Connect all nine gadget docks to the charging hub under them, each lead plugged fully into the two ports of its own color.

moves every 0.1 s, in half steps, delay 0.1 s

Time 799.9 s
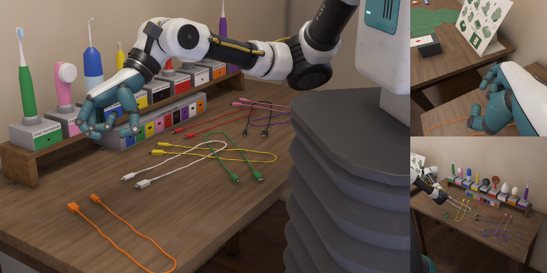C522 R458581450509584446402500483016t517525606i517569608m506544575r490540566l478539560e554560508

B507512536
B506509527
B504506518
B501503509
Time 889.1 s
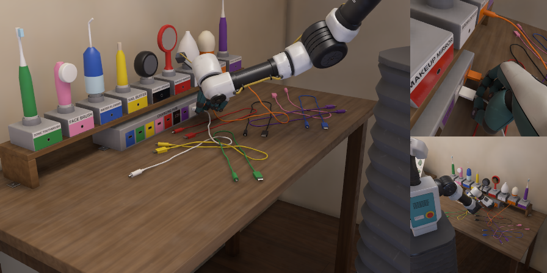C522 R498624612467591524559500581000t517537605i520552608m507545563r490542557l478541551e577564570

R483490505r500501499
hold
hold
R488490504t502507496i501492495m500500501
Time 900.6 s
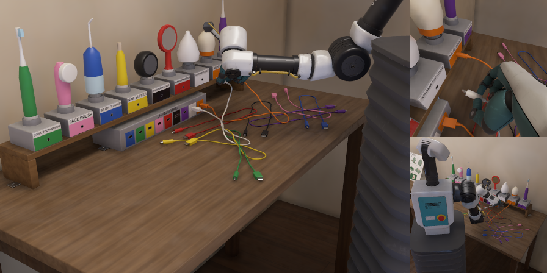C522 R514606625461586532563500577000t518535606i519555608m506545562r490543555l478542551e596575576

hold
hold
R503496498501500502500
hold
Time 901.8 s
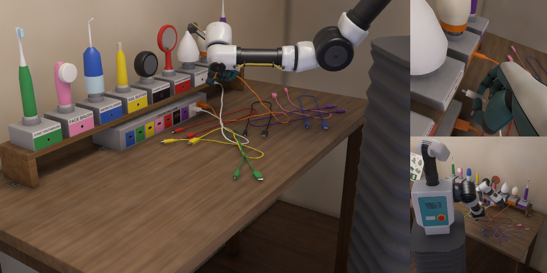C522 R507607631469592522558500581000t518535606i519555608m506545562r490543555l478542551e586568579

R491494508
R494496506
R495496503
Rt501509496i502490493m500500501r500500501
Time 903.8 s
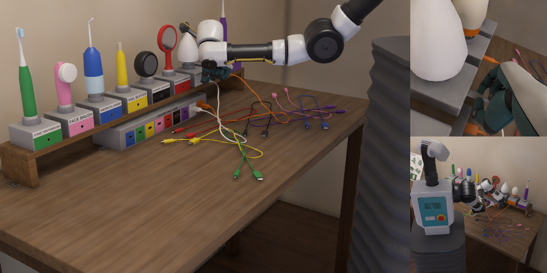C522 R503607634471593521557500582000t516537606i518556608m506545563r490543556l478542551e579563580

R493494500
R491494501
R488494503
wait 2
R492494502t504521486i505478484
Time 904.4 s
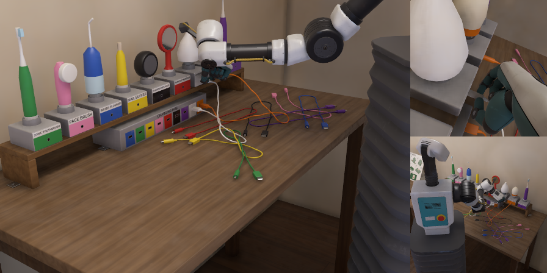C522 R503607634471593521558500582000t516537606i518556608m506545563r490543556l478542551e579563579

R494494501500500500500t502508496i502491496
R497496499t500499500i500501500
R499498498t500497500i499503500
R502498496t500494502i499505500
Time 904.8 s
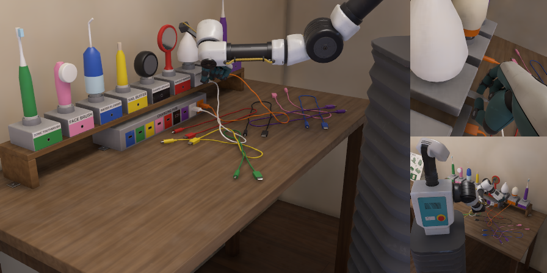C522 R503607634471593521558500582000t515536606i519557609m506545563r490543556l478542551e579563580

R506494494t501493501i499507499m500499505r500498503l501498502
R513478487t502494500i499506499m500498507l501497504
R522460482t502498499i500503499m500498507r500498507l500498504
R534440471500492500500t501501500m500500506r500500505l500499503
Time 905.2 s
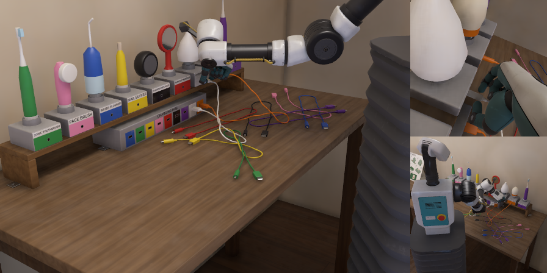C522 R504605632471593521558500582010t517529606i518564608m506544568r490541559l478540554e582565580

R541434464500482500500t500497500i500504500m500500505r500499503
R535452461501466502500r500500502l501500502
R519480465501452502500t500496500r500500502
R508500470500442500500r500500502
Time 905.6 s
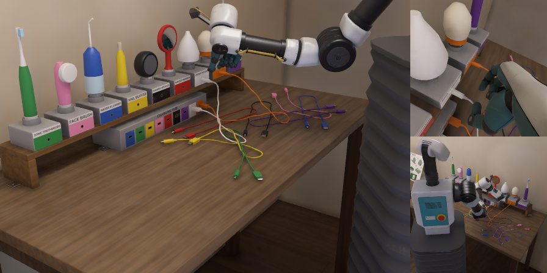C522 R510595626468593517547500588013t517527606i518567608m506543573r490541563l478539556e590570581

R502504473500440500500r500500502l500500502
R501506474501442502500
R499506475499442503500l500500502
R498508473499442503500
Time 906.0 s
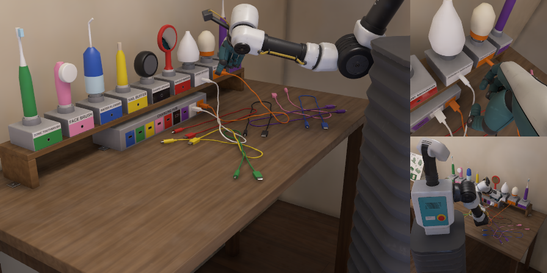C522 R510596620464593503508499600015t517525606i518569608m506543574r490541565l478539558e603575584

R498506473499442503500
R498508473499442503500
R499506475499440503500
R498508473499440503500
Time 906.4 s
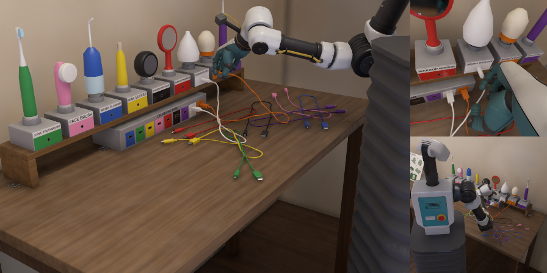C522 R510598615464593488468500595016t517525606i518569608m506543574r490541566l478540559e613576591

R498506473498442501500
R496506474498442501500
R496506474498442501500
R496508474498440501500
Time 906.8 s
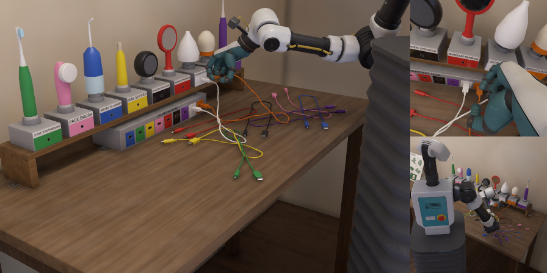C522 R509600608473592472428500570016t517525606i518569608m506543574r490541566l478540559e621570604

R499506475498440501500
R504506479498442501500
R511508484498442501500
R520510490498442501500
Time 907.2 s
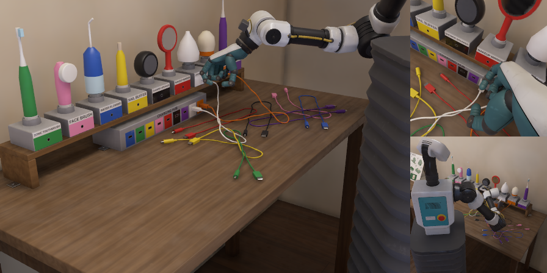C522 R510602604484592464408500539016t517525606i518569608m506543574r490541566l478540559e621566610

R527508495497442499500
R537506504497442499500
R546506510497442499500
R559508516499442498500
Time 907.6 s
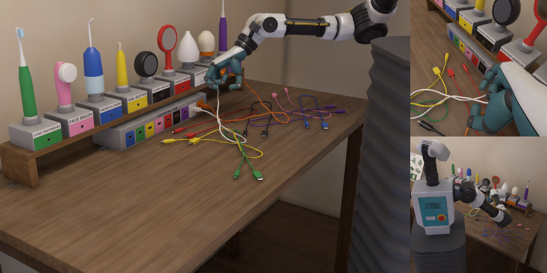C522 R517605603502591459400500494016t517525606i518569608m506543574r490541566l478540559e620555622

R569508522499440498500
R576506527497440499500
R580506529497440499500
R583506530499440498500
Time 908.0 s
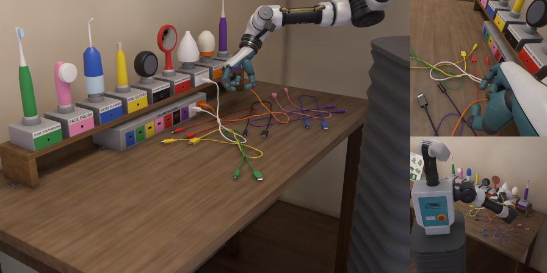C522 R531607608519591463411500455016t517525606i518569608m506543574r490541566l478540559e620545629

R583506530499440498500
R585506529499440498500
R584508527499440498500
R584508527500440496500
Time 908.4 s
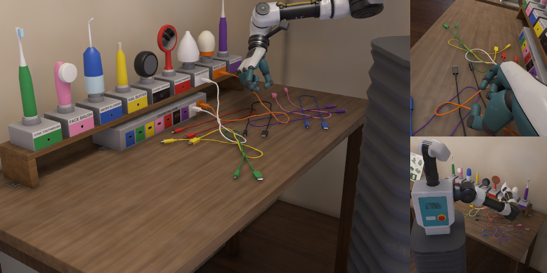C522 R548609615532591473437499422016t517525606i518569608m506543574r490541566l478540559e620542631

R584508527500440496500
R585508529500440496500
R586508528501440497500
R586508528501440497500
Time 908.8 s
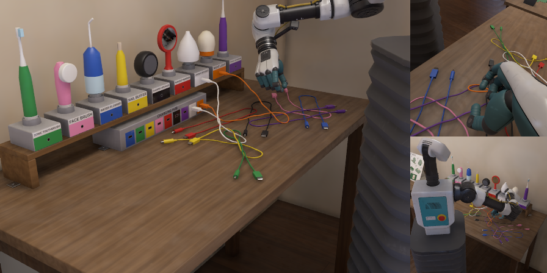C522 R563610620541590486469499405016t517525606i518569608m506543574r490541566l478540559e621543631

R586506528501440497500
R586506528501440497500
R584508527502442496500
R580516525502444496500
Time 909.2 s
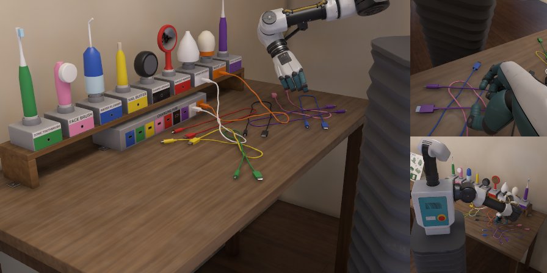C522 R580612627543590504510500400016t517525606i518569608m506543574r490541566l478540559e625541633

R572524523501450497500
R547536512499468498500
R521540504
R502526499502498499500
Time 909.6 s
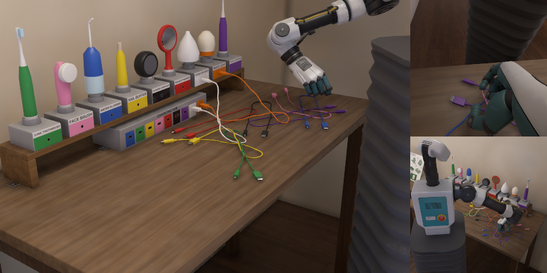C522 R594618632541589519542500409016t517525606i518569608m506543574r490541566l478540559e631542632

R499508498
hold
hold
hold
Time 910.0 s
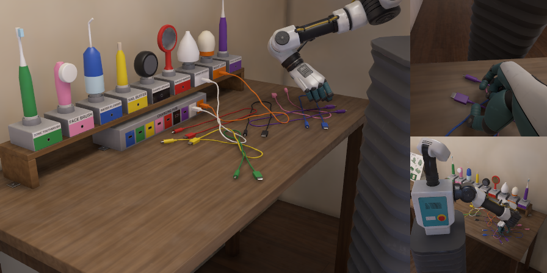C522 R595622632541589520543500410016t517525606i518569608m506543574r490541566l478540559e631547629

R514510503
R527522510500502500500
R529530510
R520530509501502502500
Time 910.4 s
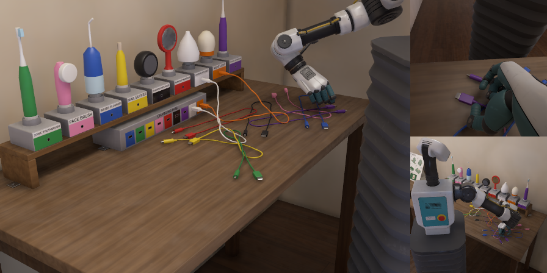C522 R599626634541589519542500409016t517525606i518569608m506543574r490541566l478540559e633548629

R509528504
R502522499
hold
R498502497500500500500
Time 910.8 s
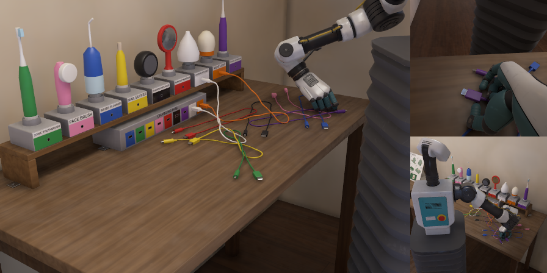C522 R600631635541589519542500409016t517525606i518569608m506543574r490541566l478540559e633551626

Rr500499501
hold
Rt499500500
Rt499502500i500498500
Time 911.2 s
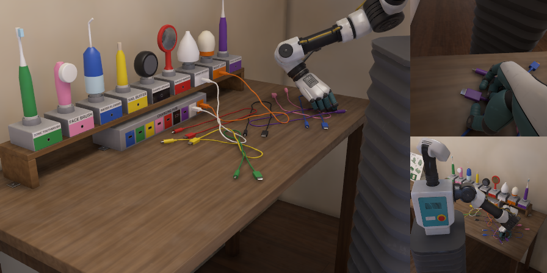C522 R600631635541589519542500409016t518525606i518569607m506543574r490540567l478540559e633552626

R501498497t500505500i500495500
hold
Ri500495500
Ri500495500
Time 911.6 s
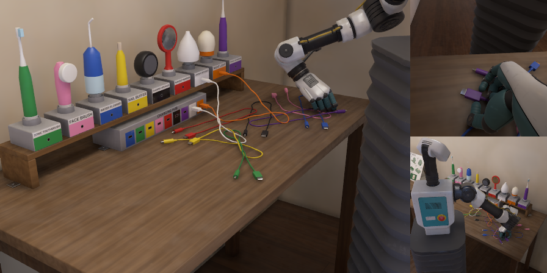C522 R600631635541589519542500409010t518529606i518564608m506543574r490540567l478540559e633552626

Rt499502500
R499496498t499497500i500495500
R499498498i500495500
Rt500502499i501497499r500501499
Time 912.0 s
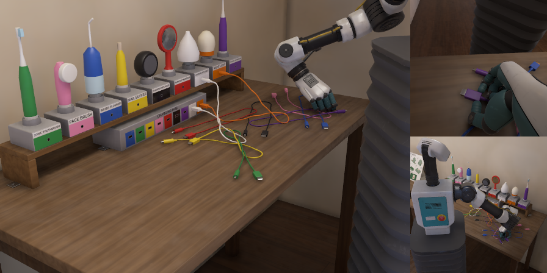C522 R600631635541589519542500409007t518529606i518560608m506543574r490540566l478540559e633551626

Rt501509498i501495497m500500497r500500497l501500498
Rt501514495i502491494
Rt501514495i502489494m500500497r500500497l501500497
Rt501513494m500500497r500500497
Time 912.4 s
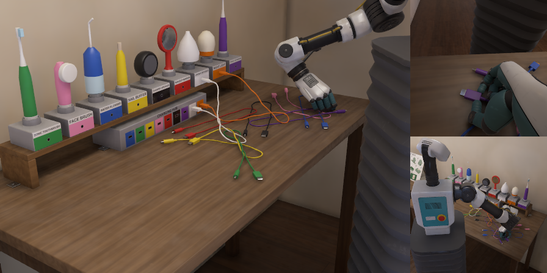C522 R600631635541589519542500409005t518531606i518559608m506543571r490540564l479540557e633552626

Rt501513494i502488493m500500497r500500497l500500498
Ri503487493m500500497r500500497l500500498
Ri503487493m500500497r500500497l500500498
Rm500500497l500501498
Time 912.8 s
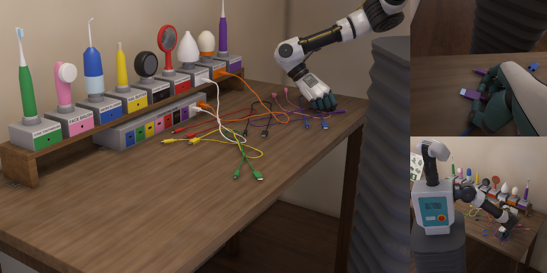C522 R600631635541589519542500409004t518532606i524559609m506543567r490540560l479540555e633552625

Ri496488493m500500497r500501497l500501498
Rt501513493i497487492m500500497l500501498
Rt501513494
Rt500508496i499492495m500500502r500500501l501499501
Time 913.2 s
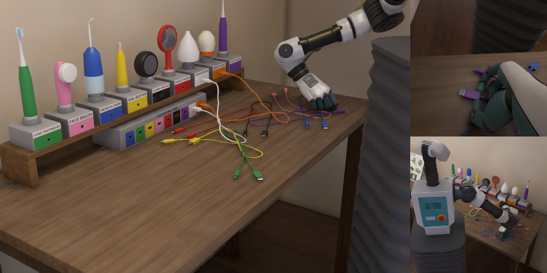C522 R600631635541589519542500409003t518533607i526559609m506543564r490541558l478541552e633552626

Rt499500499i492501498m500500506r500498503l501498503
Rt499495501i491507499m500500508r500499506l500499506
Rt500494502i496507499m500500506l500499505
Rt500494502i498506500m500500505
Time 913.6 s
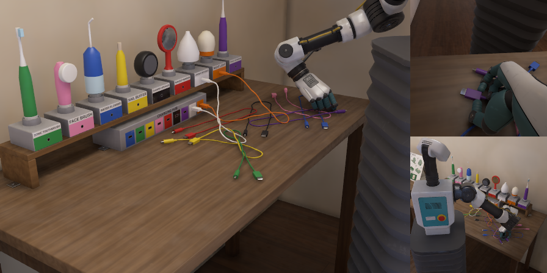C522 R600631635541589519542500409007t518531606i518563608m506543570r491539562l479539556e633552626

Rt499495500r500500502l500500502
Rt499496500i500501500
R500496500i500499500r500500502
R502492499t499500500r500501501
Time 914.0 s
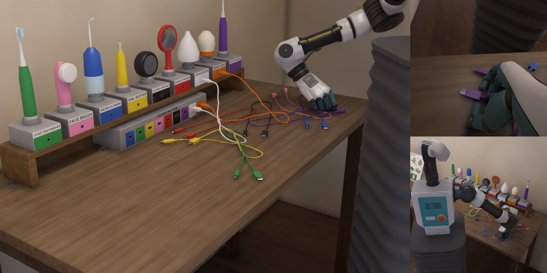C522 R600631635541589519542500409013t518527606i517567607m506543574r491539565l479539559e633552626

R502490499t500506498i501494498m500500498r499501499l500500499
R502492499t501512496i502490496m500500497r500500497l501500497
R504496500t500500501i500501500m500500501r500500501l500500501
R504500500t500496502i499504502r500500502
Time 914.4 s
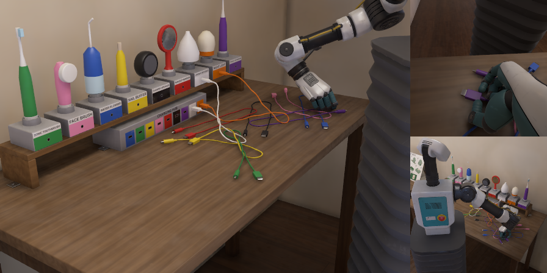C522 R600630635541589519542500409005t518532605i518562606m507543572r490540564l479539558e633550626

R502502499t500495502i499505502m500500502r500500502l500500502
hold
Rt500499500
Rt500501500i500499500
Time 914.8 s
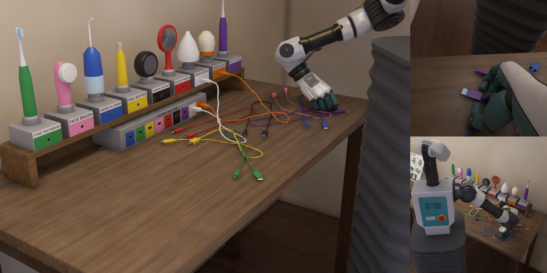C522 R600631635541589519542500409012t518528607i517566608m507543574r490540566l479539560e633551626

R501498497t500505500i501495500
hold
Ri501495500
Ri500495500
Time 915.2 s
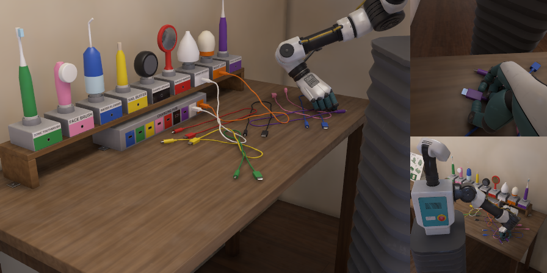C522 R601631635541589519542500409006t518531607i518562608m507543574r490540566l479539560e633551626

Rt500498500i500499500
Rt500503497i501494497m500500498r500501499l500500499
R499498498t501510495i502490494m500500497r500500497l501500497
Ri502489494m500500497
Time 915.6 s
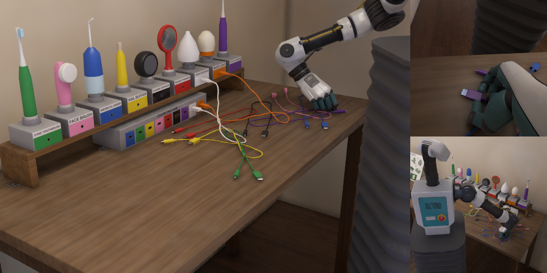C522 R601631635541589519542500409005t518531606i518560607m507543573r490540565l479539559e633551626

Rt500506498i501493497m500500497r500500497
Rt500505498i501494498m500500497r500500497l501500497
Rm500500497
Rm500500497r500500497
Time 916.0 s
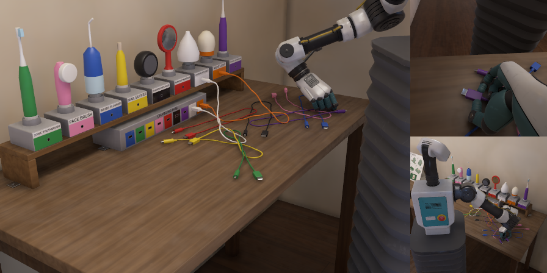C522 R601631635541589519542500409004t518532606i519560608m507543569r491540561l479539556e633551626

Rt500505498i501493497m500500497r500500497l500500498
hold
Rm500500497r499501498l500501498
R499498498
hold
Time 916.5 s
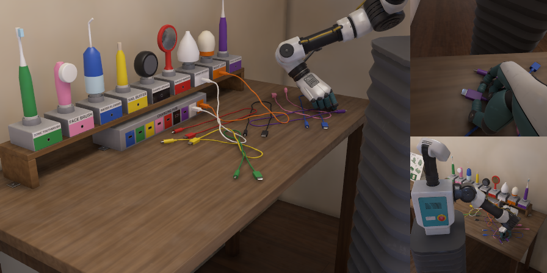C522 R600631635541589519542500409004t518532606i519560608m507543564r490540558l479540552e633551626

Rm500501499r500501499l500501499
Rt500507497i501492496
Rt500508496i501491495r500501499
Rt500509496i501490495m500501499r500501499l500501499
R499494498t501513493i503486492r500502499
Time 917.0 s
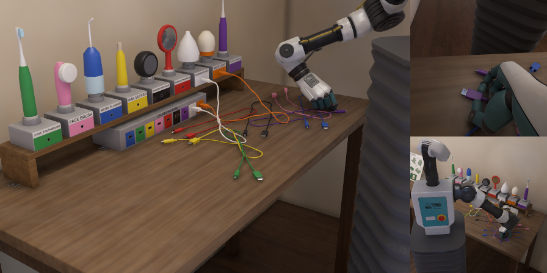C522 R601631635541589519542500409005t518532606i518560608m507544563r490541557l479541552e633551626

R499476498t502520489i504481488m500501500
R494454494500504500500t502519489i504482488
R477438481499514498500t501514493i501486492m500500499r499501499
R455440464496528498500t500511495i501488494
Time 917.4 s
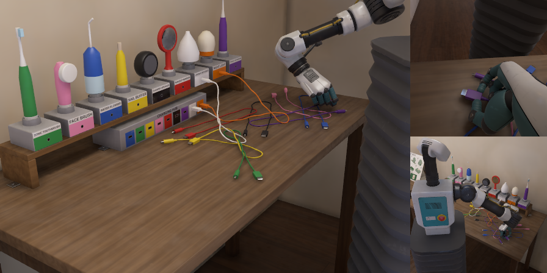C522 R599624634542589517538500408005t518532607i518560608m507545563r490543556l478542551e633543631

R431460446493544497500t501513493i503487492m500500499
R416484434491556496500t501515492i503485491
R411500429489560497500t501517490i503483489
R410504428490562499500t501516491i501484490
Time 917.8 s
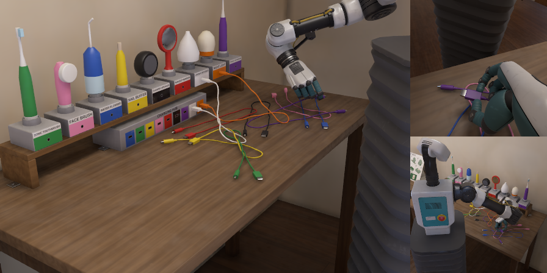C522 R586619623546589500510495401005t518533606i521560609m507545562r490543555l478542551e628544631

R412504427491560501500t501513493i500487492
R415502427489560502500t501515492i501485490
R417502431490560503500t502517490i504483489
R418500437492560502500t502519488i504481487
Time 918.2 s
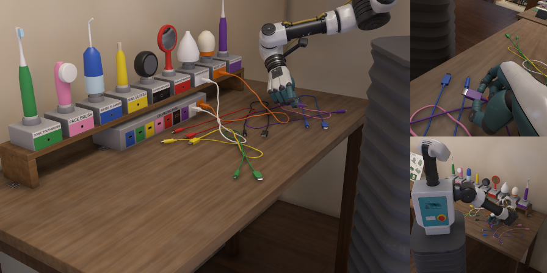C522 R565620606539588472463487408005t518533607i520560609m507545562r490543555l478542551e624551626

R422498447494560501500t502521487i503479486m500500501
R424494459496560500500i505480486
R429490475497562499500
R435486488499560498500
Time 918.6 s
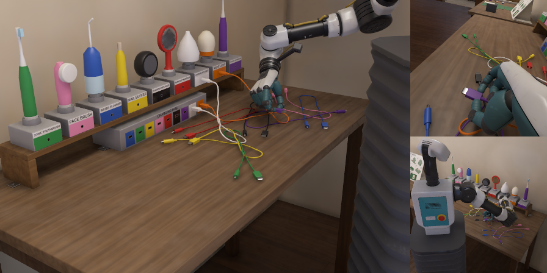C522 R549619597524586455429484432005t519532607i518560608m507545563r490543555l478542551e626552625

R438482502499560494500
R441478514499560491500
R444476524498560489500
R448474526497560490500
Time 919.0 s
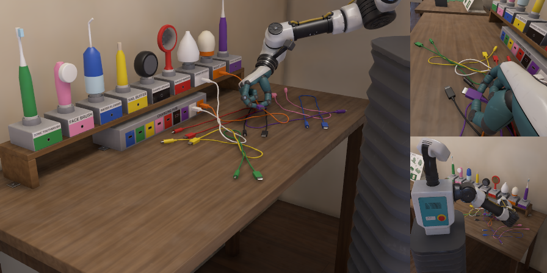C522 R538616598511585448408488462005t519533607i518560608m507545563r490543555l478542551e628550627

R452478524496560493500
R454480520495558496500
R460484515496556498500
R465486507496552500500
